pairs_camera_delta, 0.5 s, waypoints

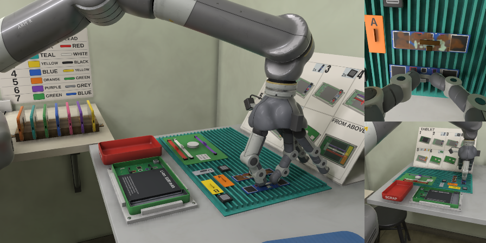R 186 116 662, -5 96 29, 92 -7 38, 13, tips 0 -19 176, 30 125 157, 0 17 178, -30 125 157. Camera 1152, 0 -95 -31

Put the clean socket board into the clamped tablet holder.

position x=+0 y=+1 z=+0 grip=-10 thumb thumb_x=+0 thumb_y=+8 thumb_z=+0 index index_x=+0 index_y=+0 index_z=+0 middle middle_x=+0 middle_y=-1 middle_z=+0 ring ring_x=+0 ring_y=+0 ring_z=+0
